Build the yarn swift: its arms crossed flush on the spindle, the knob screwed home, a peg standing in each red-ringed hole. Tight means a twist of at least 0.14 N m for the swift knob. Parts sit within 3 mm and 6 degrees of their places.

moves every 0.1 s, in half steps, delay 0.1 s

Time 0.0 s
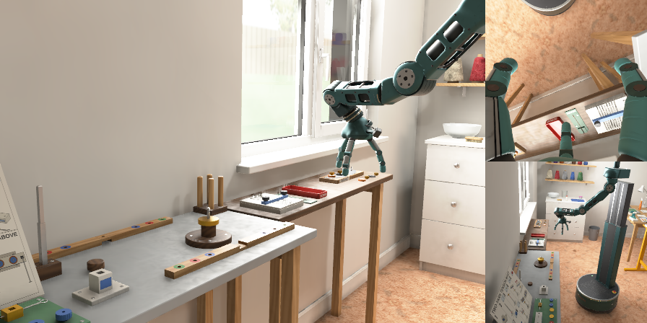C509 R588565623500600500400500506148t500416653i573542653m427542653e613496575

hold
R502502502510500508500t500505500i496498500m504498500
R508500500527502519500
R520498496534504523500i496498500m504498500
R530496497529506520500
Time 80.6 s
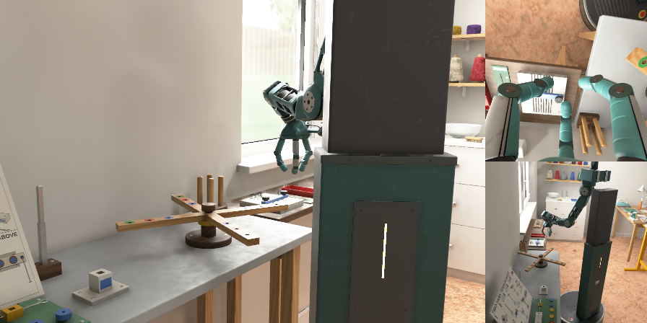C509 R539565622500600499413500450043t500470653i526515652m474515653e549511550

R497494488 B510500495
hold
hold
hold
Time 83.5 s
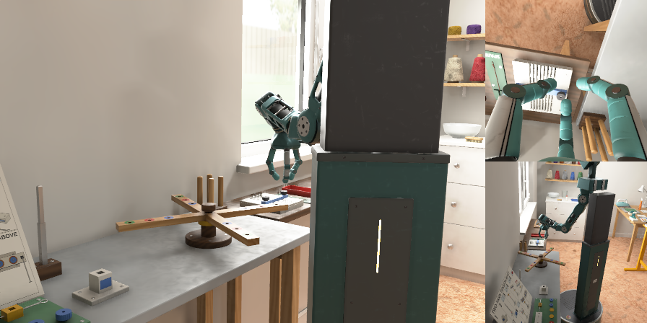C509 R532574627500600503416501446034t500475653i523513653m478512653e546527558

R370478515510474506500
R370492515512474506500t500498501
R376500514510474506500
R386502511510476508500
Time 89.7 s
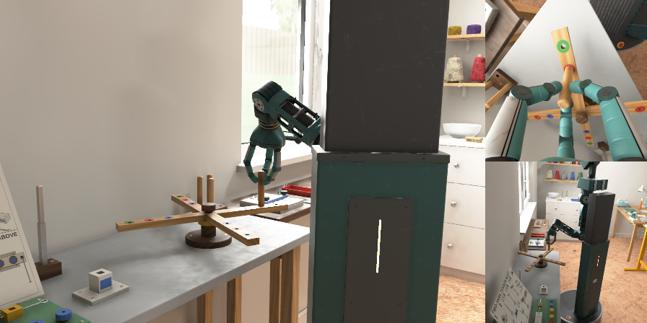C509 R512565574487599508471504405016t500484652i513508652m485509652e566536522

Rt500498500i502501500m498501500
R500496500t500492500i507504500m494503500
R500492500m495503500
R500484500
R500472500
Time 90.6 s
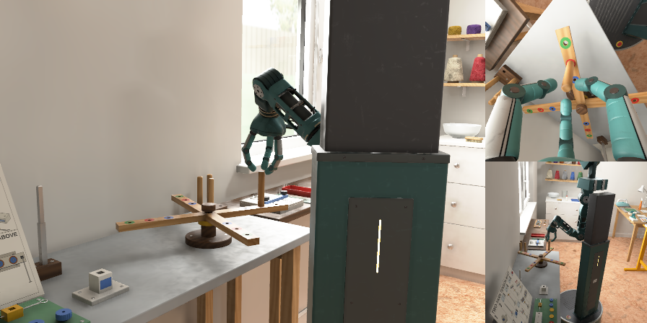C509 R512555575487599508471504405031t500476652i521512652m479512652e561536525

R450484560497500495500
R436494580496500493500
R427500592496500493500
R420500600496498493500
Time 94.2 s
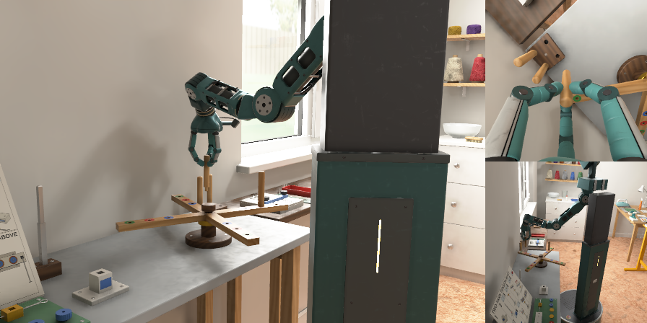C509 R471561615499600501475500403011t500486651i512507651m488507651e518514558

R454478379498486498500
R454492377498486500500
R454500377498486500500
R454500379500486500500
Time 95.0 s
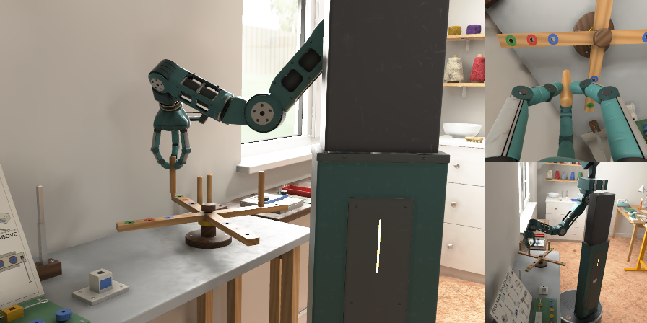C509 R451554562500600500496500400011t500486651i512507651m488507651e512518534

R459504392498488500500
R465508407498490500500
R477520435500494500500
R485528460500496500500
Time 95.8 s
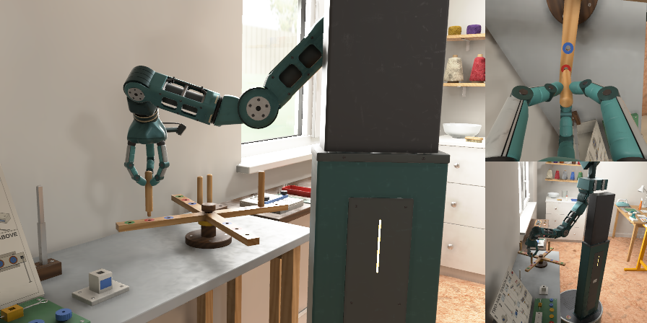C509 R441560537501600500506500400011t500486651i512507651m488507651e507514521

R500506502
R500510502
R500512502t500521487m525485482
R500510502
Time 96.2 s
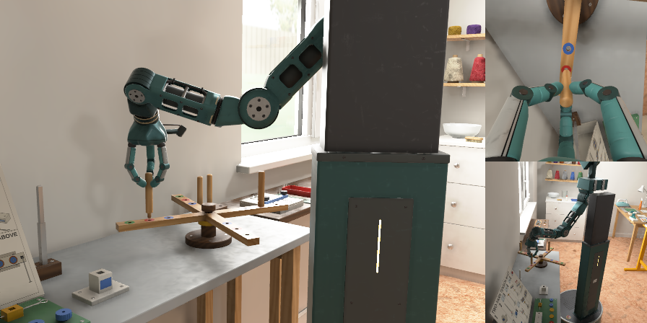C509 R441561537500600500506500400011t500486651i512507651m488507651e507514521

R502510502
R502510500
R500512500
R500512500
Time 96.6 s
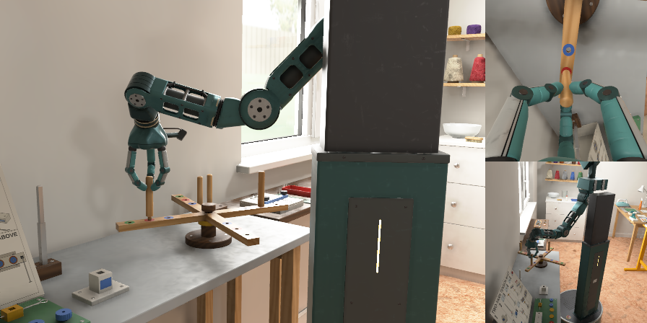C509 R441563537500600500506500400011t500486651i512507651m488507651e507515522

R500508500
R500504500
R500502500
hold
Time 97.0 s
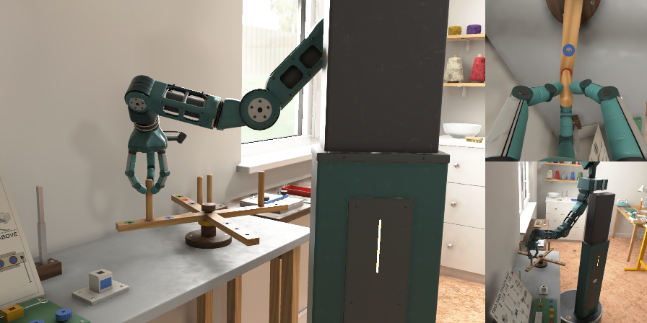C509 R441565537500600500506500400011t500486651i512507651m488507651e508515522

hold
Rt500516491i480488487m520489488
Rt500506497i493496496m507496496
Rt500499500i501500500m499500500
Rt500499500
Rt500498500i501501500m499501500
Rt500498500i501501500m499501500
R500496500t500495500i504503500m496503500
R500492500t500494500i505503500m495503500
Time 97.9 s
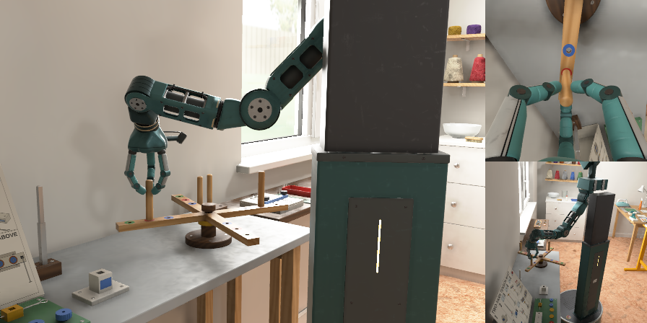C509 R441565537500600500506500400017t500483651i515508651m486508651e508515522

R500482500t500495501i505503501m495503501
R500470500t500497501
R500450502t500498501m498501501
R504440507
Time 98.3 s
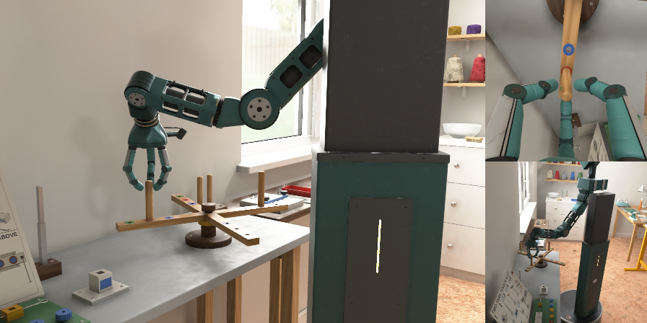C509 R441561537500600500506500400029t500477652i520511652m480511652e507515522

R508450527500500502500
R513468550503500503500
R521486583505500505500
R527496609508500506500
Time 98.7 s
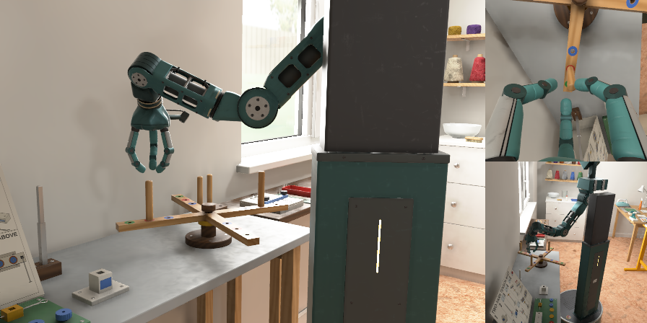C509 R443551543499600501506501400030t500476652i520512652m480512652e507514524

R532500622508500506500
R534500626508500506500
R533500628510500508500
R533502628510500508500
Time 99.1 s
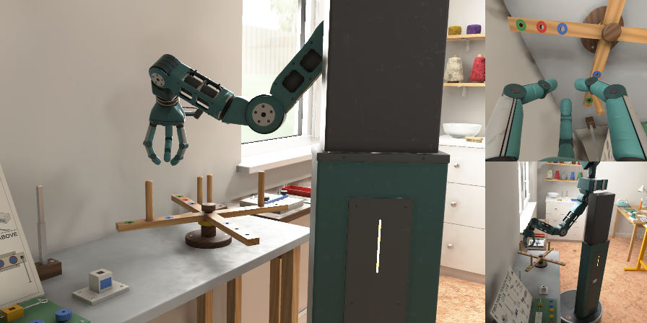C509 R448551564495600505506505400030t500476652i520512652m480512652e513519534

R533502628510500508500
R533502628510500508500
R533502630508500508500
R533506628508500508500
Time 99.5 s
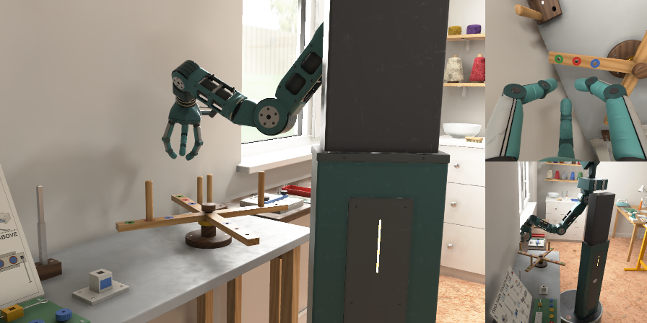C509 R455551595488599512505513401030t500476652i520512652m480512652e519520544

R532524624510500508500
R529548612510500506500
R522572589508500506500
R514588562505500505500
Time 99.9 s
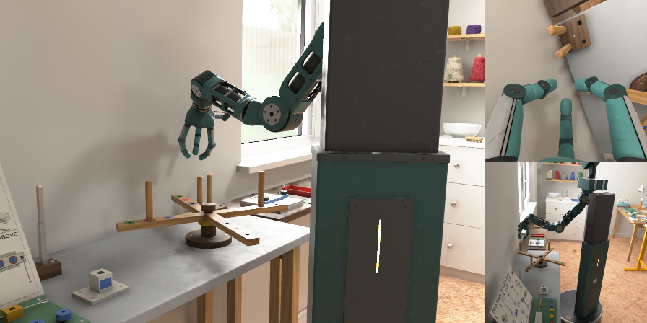C509 R462556621484597518505519402030t500476652i520512652m480512652e523519555

R507594533
R503586512502500502500
R500566500
R499542496
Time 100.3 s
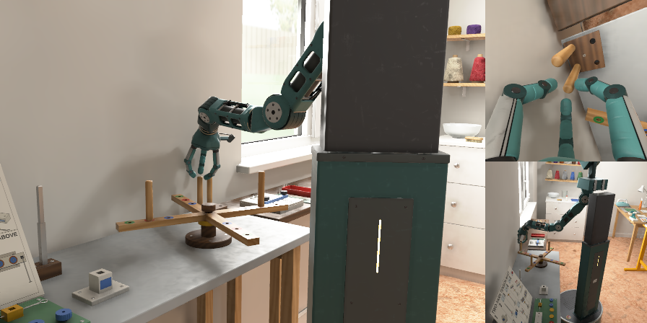C509 R464574630482596519504520402030t500476652i520512652m480512652e525518558

R497520497
hold
R500500500
hold
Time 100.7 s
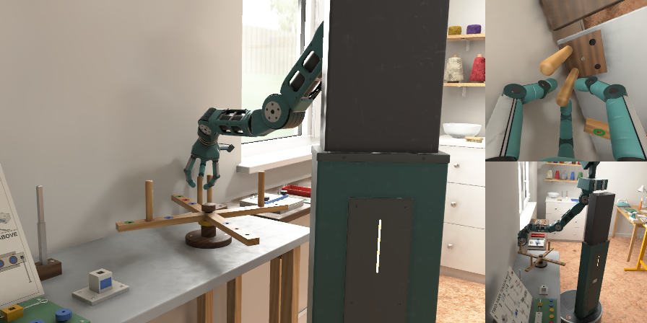C509 R464580630481596520504521402030t500476652i520512652m480512652e524518558

Rt500503500i498499500m502499500
Rt500508500i493496500m507496500
R500500500500498500500t500502499i497498499m503498499
Rt500510496i487493494m513493494
Rt500504500i497498500m503498500
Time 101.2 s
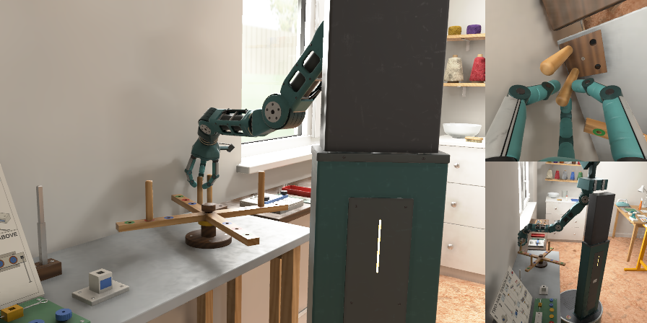C509 R464580630481596520505521402020t500481652i516509652m484509652e525518558

Rt500502501
Rt500504498i494496497m507496497
Rt500513492i482490488m519489487
Rt500521487i474485480m527485479
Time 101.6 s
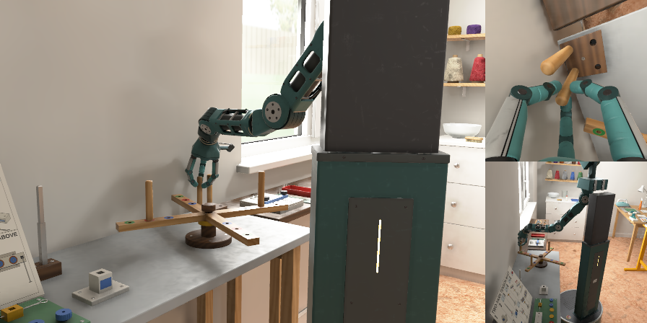C509 R464580630481596520505521402014t500484652i513507651m487508652e525518558

Rt500520488
R500496500t500519489i476487483m524486482
R500486500
R500470498
R498444492
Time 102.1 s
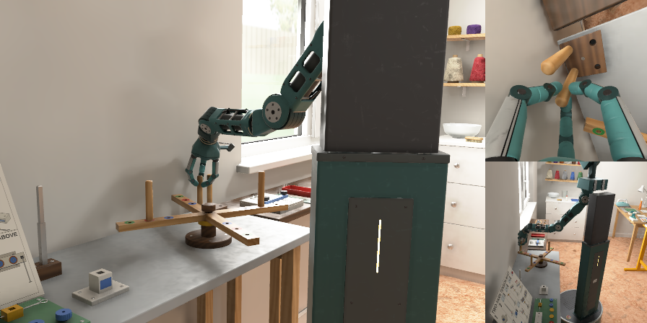C509 R464579630481596520505521402012t500485651i512507650m488507650e525518558

R496420480
R492412455
R487416425498500498500
R483436395495500497500
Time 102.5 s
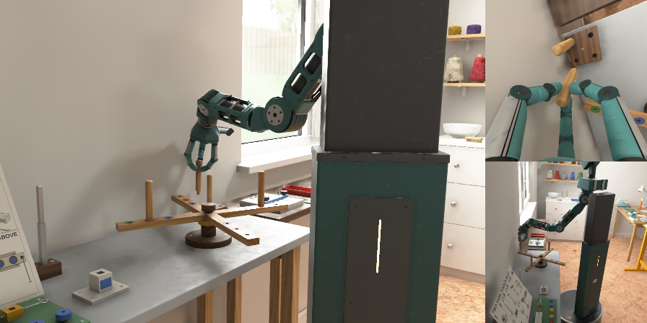C509 R463564626481596520505521402011t500485650i512507650m488507650e526520555

R479460380495502495500
R479486380
R483504395497500497500
R487522425497500497500
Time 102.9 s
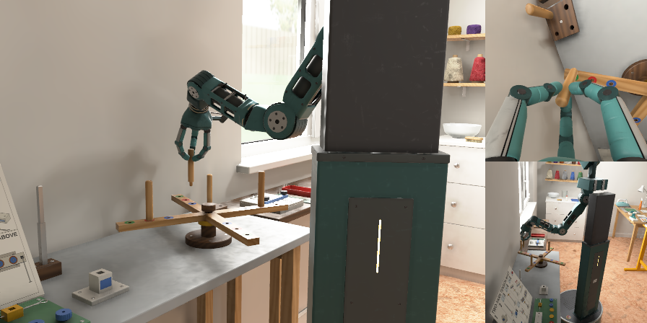C509 R459555602483597518504519402011t500485650i512507650m488507650e525524545

R492530455
R497522478
R499508494
R500502500498500500500
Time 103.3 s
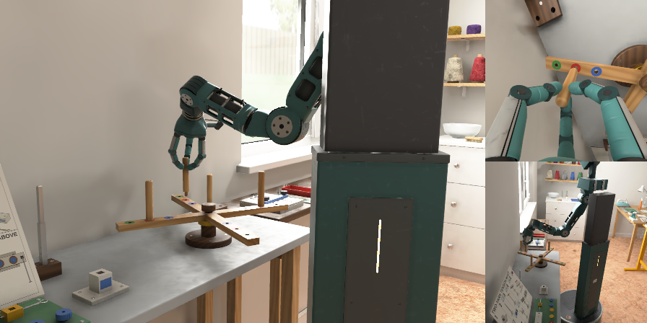C509 R457559591484597517505518402011t500485650i512507650m488507650e526525539

hold
hold
R500504500
R498510498
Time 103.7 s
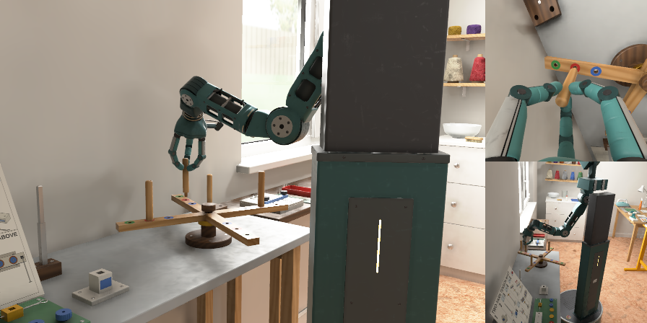C509 R457560591484597516505517402011t500485650i512507650m488507650e526525539

R498512498
R500510500
R500510500
R500512500
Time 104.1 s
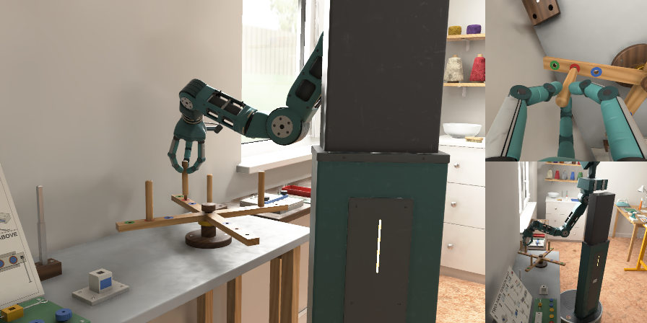C509 R457562591484597516505517402011t500485650i512507650m488507650e526526539

R500512500t500518489i477487483m525486481
R500510500
R500508500
R500506500
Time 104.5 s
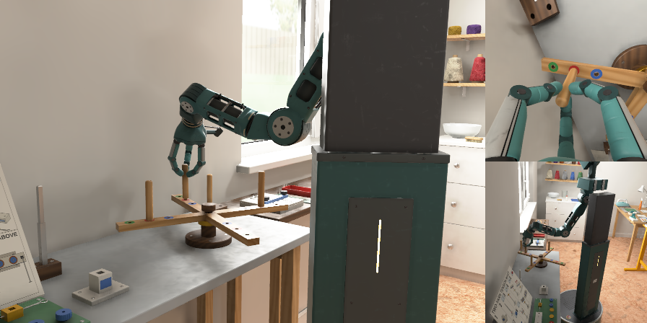C509 R457564591484597516505517402011t500485650i512507650m488507650e526526539

hold
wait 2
Rt500509496i487493493m513492492
R500500500500502500500t500499500i499500500m501500500
Ri501500500m499500500
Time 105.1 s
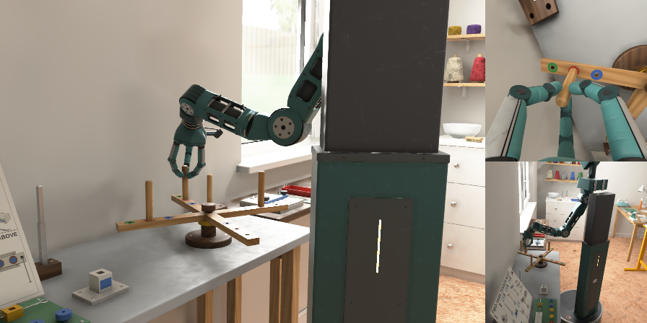C509 R457565591484597516505517402012t500484650i512507650m488507651e527526539

Rt500499500i501501500m499501500
Rt500499499i501501499m499501499
Rt500498499i502501499m498501499
R500496500t500497500i503502500m498501500
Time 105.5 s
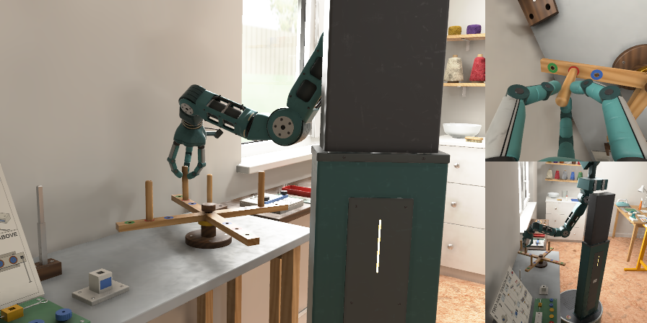C509 R457565591484597517504517402017t500482650i514508650m485508651e526526539

R500492500t500498500i502501500
R500482500t500498501i504502501m496502501
R502470500t500497501i504502501m496502501
R502458502t500497502i504502502
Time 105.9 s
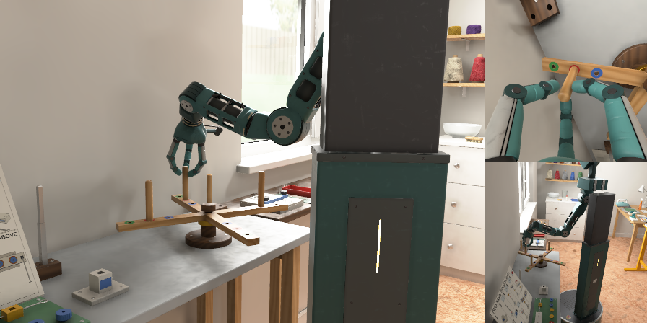C509 R457562591484597517504517402023t500479651i517510650m483510651e526526539

R501454506m497502501
R507468521500502500500t500498501i502501501m498501501
R512486542500504498500
R521498573498506498500
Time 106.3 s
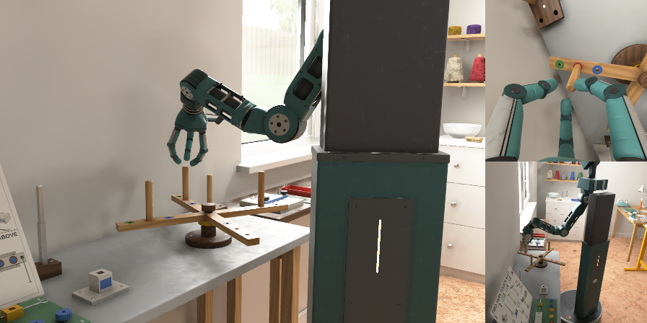C509 R458555592484597517503517402030t500477652i520512652m480512652e524524541

R528500598498510498500
R535500619498512500500
R536502625498512500500
R534512624498512500500
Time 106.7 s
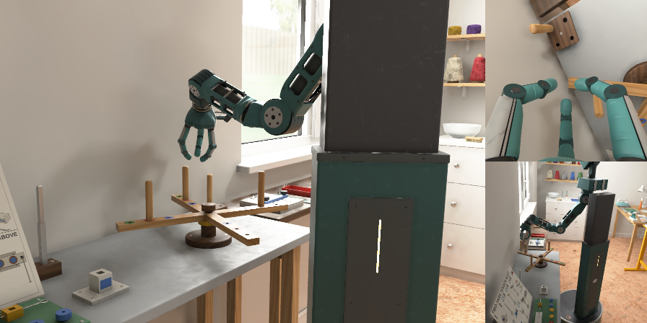C509 R464555615486598516496515401031t500476652i521512652m479512652e523521550

R532528614498512498500
R527554590498510498500
R519574565500506500500
R510586535
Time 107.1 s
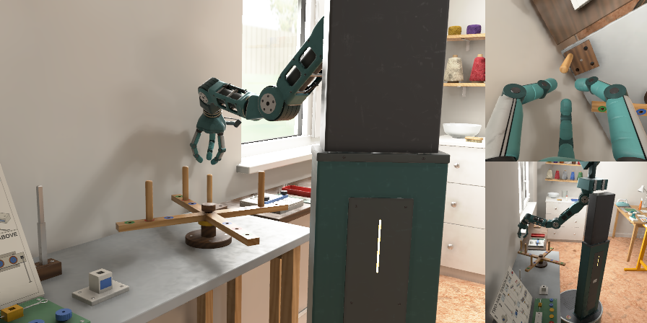C509 R470563637489598514489513401031t500476652i521512652m479512652e522513564

R503586512
R498568500
R500544498
R500520498
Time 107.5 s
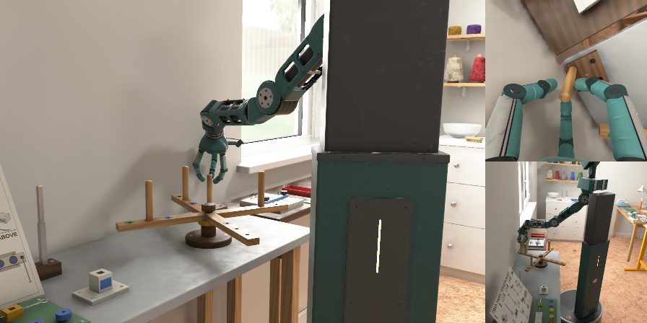C509 R471579640488598515488513402031t500476652i521512652m479512652e521510568

R500506498
hold
hold
Rt500505500i496498500m505497500
Rt500511500i491495500m509495500
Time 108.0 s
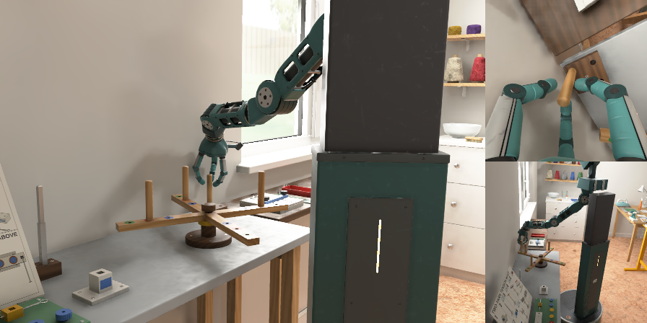C509 R471580640488598515488514402031t500476652i521512652m479512652e521509568

Rt500506498i493496497m507496497
Rt500501500i499500500m501499500
Rt500503500i500500501m500500501
Rt500509497i489494495m511494495
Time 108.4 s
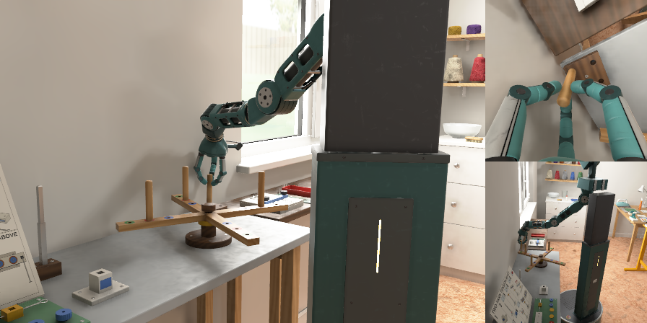C509 R471580640488598515488514402017t500483651i515509651m486508651e521509568

Rt500518491i478487486m522487486
Rt500522486i471483478m529483478
Rt500521488i473484481m527484480
R500498500t500520488
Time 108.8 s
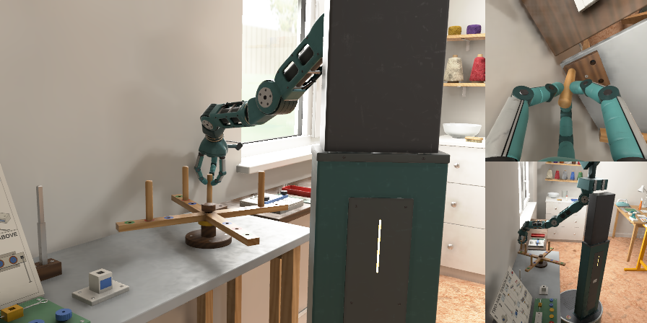C509 R471580640488598515488514402011t500487651i513507651m487507651e521509568

R500486500
R500470498
R499446494500498500500
R502426483500496500500
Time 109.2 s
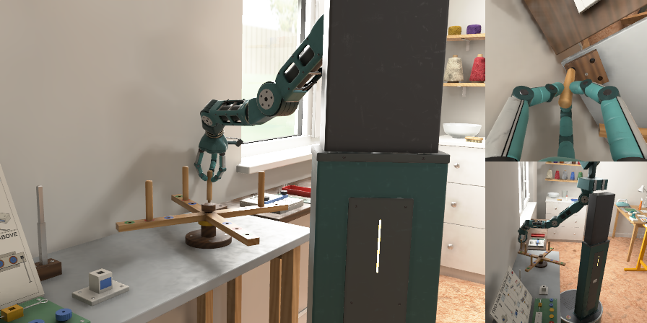C509 R471576640488598515488514402011t500487651i513507651m487507651e521510567

R509416459500492500500
R514418435498490500500
R520434407498486498500
R525454386498480498500
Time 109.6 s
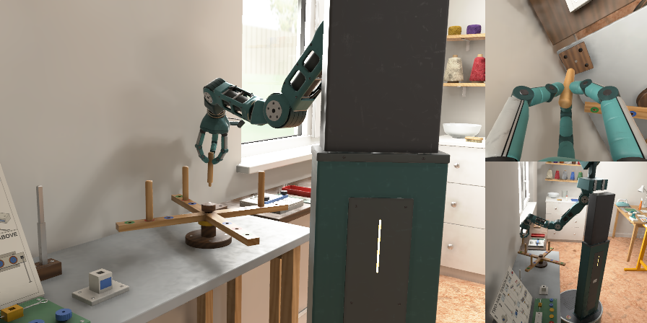C509 R473559630487598514494514401011t500487651i513507651m487507651e526517560

R527478373498478498500
R526494371498478498500
R528502369498478498500
R528502371498478498500
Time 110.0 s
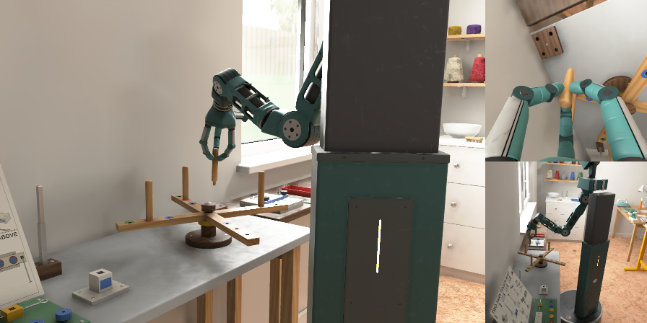C509 R479554603486598512510513401011t500487651i513507651m487507651e535528546

R528502371498478498500
R526502371498478498500
R526502371498478498500
R526502371498480498500
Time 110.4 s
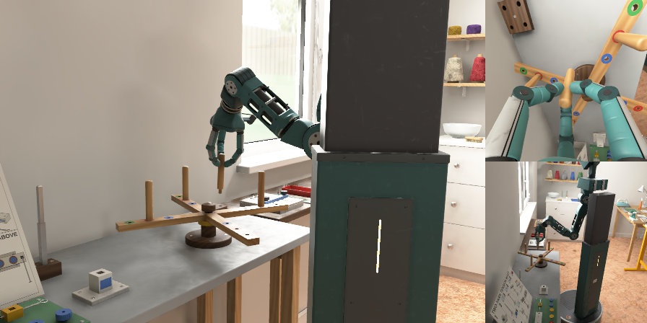C509 R484554576485598509525513404011t500487651i513507651m487507651e547534532

R526502369498480498500
R526502371498478498500
R526502371498478498500
R526502371498478498500
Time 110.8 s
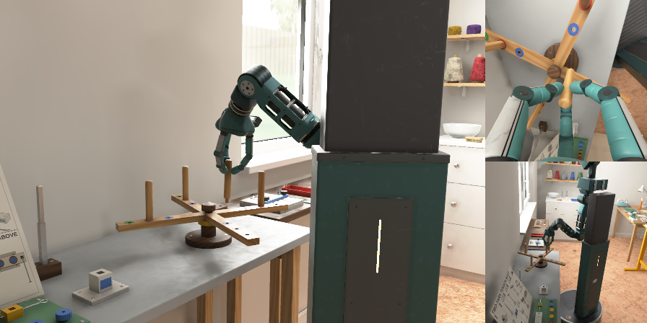C509 R490554549484599506540512409011t500487651i513507651m487507651e560536524

R525506382498480498500
R520512397498482498500
R514522425498488498500
R508532453500492498500
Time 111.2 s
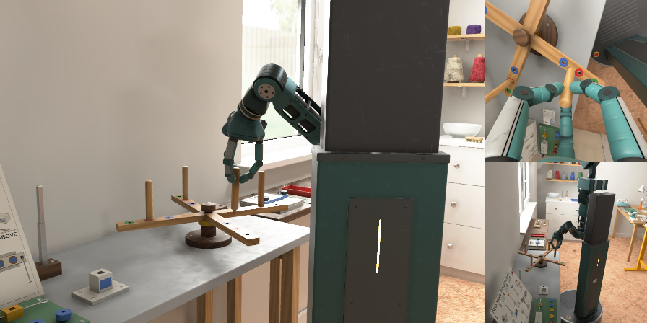C509 R495556525484599504552512416011t500487651i513507651m487507651e567536524

R503524477
R500510492
R500502498498500500500
R500500500
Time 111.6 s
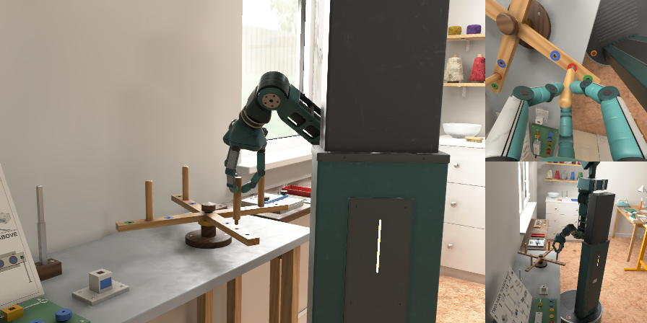C509 R496560521485599504554511417011t500487651i513507651m487507651e568536525

hold
R502504502
R502510502
R502512500
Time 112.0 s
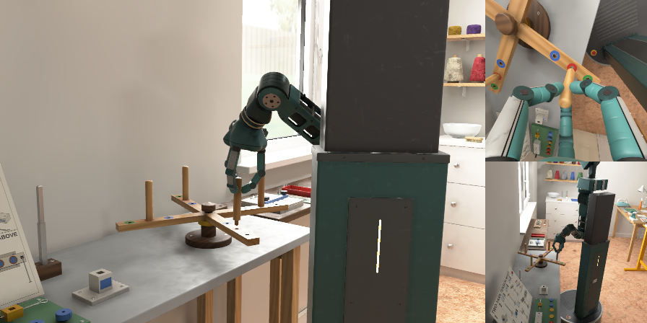C509 R496560521485599503554511417011t500487651i513507651m487507651e569536525

R500510500
R500510500
R500512500
R500512500
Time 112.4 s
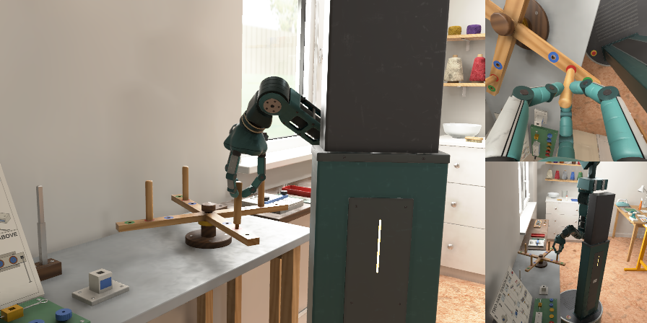C509 R496562521485599503554511417011t500487651i513507651m487507651e570536526

R500510500
R500508500
R500506500
R500504500
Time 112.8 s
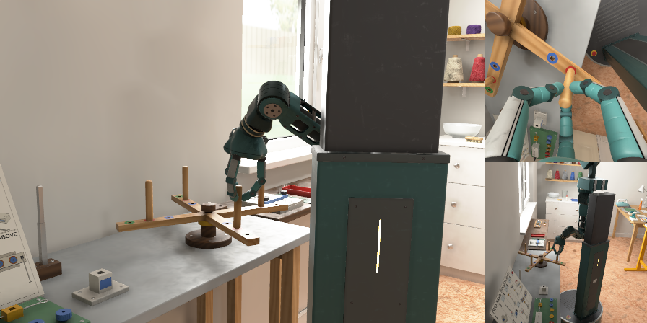C509 R496565521485599503554511417011t500487651i513507651m487507651e571536526

Rt500519489i473485480
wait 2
Rt500511494i484491490m516491490
Rt500501499i498499499m502499499
Rt500499500i501500500m499500500
R500500500500502500500t500499500i501501500m499501500
Rt500498500i501501500m499501500
